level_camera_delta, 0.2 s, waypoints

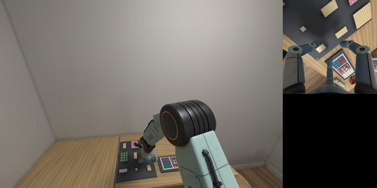R 44 661 503, 2 95 32, 83 -19 53, 63, tips 0 -40 147, 34 20 146, -34 20 146. Base. Camera 739, 0 34 94, 100 0 0

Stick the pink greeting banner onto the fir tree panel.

R449504490498500495501t500500500i500500500m500500500 B500500500
